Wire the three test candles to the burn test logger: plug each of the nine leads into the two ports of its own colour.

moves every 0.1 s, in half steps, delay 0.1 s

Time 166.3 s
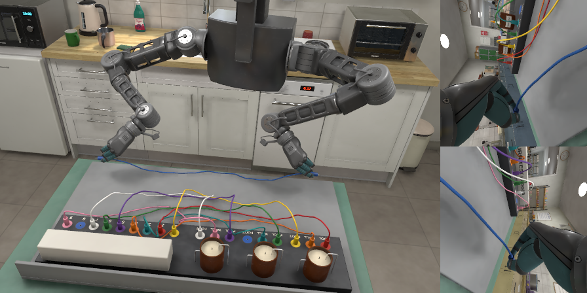C536 R400704505427568507482491402002t514535624i516559625m506545562r490543556e392658603 L584701492572569496498508600002t514465624i516441625m507455563r490457556e623622503

R503432422477520474500 L443430430485482532500e500474506
R503440417477522474500 L439440427484482530500
R503450415477522472500 L437452425484484530500
R502456413477520472500 L436458423485484532500
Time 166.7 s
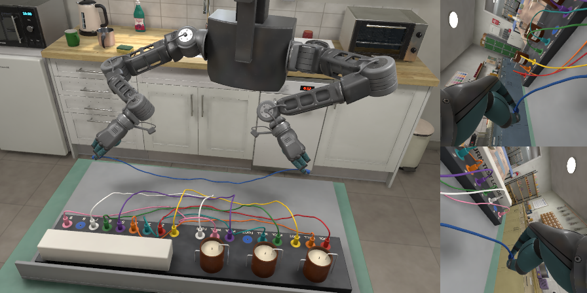C536 R402691489443582505465481408002t515535624i516559625m506545562r490543555e394660592 L571688477556583496483516597002t515465624i516441625m507455563r490457556e624616505

R502462411477520474500 L434466424485484532500t502489497i502510497e471494488
R504466411477520474500 L436470422485484532500t502486496i502513496e464494486
R502472411477520474500 L436476422483484533500t502484495i502515495e462500485
R500474412477520474500t501510497i501490497 L436480422483484533500t503483493i503517493e462506485
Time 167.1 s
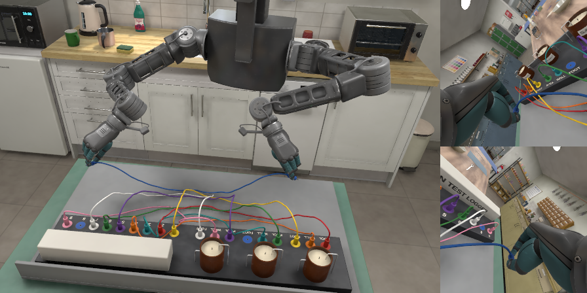C536 R403684470460592498448476418002t515535624i516559625m506545562r490543555e401663578 L557681461537593493468520593001t515464624i516441625m507455563r490457556e618615503

R500480414477520474500t501513496i501488496 L434484424485484532500t503481492i504519492e457508484
R500480414475522474500t502515495i502486495 L436484423485484532500t503480492i504520491
R500486414475522474500t503517494i503484494 L436488423485484532500
R500490414477520474500t503519493i503482493 L436492423482484531500
